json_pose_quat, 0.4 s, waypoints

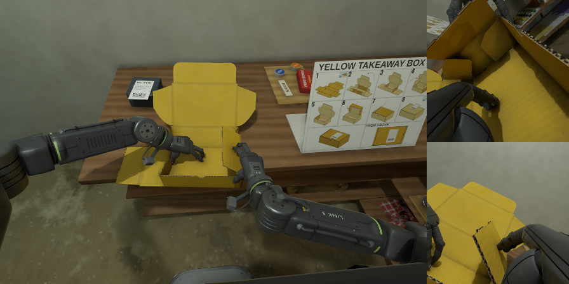R 418 -96 908, 52 27 -81, 85 -13 50, 81, tips 12 -13 102, 17 83 105, 6 89 105, -8 34 56, -18 33 50. L 487 54 832, 2 -4 -100, -8 100 -4, 81, tips 12 12 103, 20 -89 104, 5 -89 105, -8 -33 56, -17 -32 51. Base. Head -5 53. Camera 120 -7 1420, 60 -5 -80, -8 -100 0
{"right": {"position": [0.418, -0.096, 0.908], "rotation": [0.085, 0.691, 0.654, 0.296], "gripper": 0.081, "thumb": [0.012, -0.013, 0.102], "index": [0.017, 0.083, 0.105], "middle": [0.006, 0.089, 0.105], "ring": [-0.008, 0.034, 0.056], "little": [-0.018, 0.033, 0.050]}, "left": {"position": [0.487, 0.054, 0.832], "rotation": [0.007, -0.038, 0.999, -0.019], "gripper": 0.081, "thumb": [0.012, 0.012, 0.103], "index": [0.020, -0.089, 0.104], "middle": [0.005, -0.089, 0.105], "ring": [-0.008, -0.033, 0.056], "little": [-0.017, -0.032, 0.051]}, "base": [0.000, 0.000, 0.000], "head": [-0.081, 0.931]}

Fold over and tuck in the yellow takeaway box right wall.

{"right": {"position": [0.424, -0.072, 0.902], "rotation": [0.056, 0.626, 0.739, 0.241], "gripper": 0.071, "thumb": [0.014, -0.008, 0.104], "index": [0.021, 0.079, 0.107], "ring": [-0.008, 0.034, 0.055], "little": [-0.017, 0.033, 0.050]}, "left": {"position": [0.485, 0.053, 0.818], "rotation": [-0.002, -0.039, 0.999, -0.018], "gripper": 0.073, "thumb": [0.016, -0.004, 0.107], "middle": [0.004, -0.091, 0.106], "little": [-0.017, -0.032, 0.050]}, "base": [-0.001, 0.000, 0.001]}
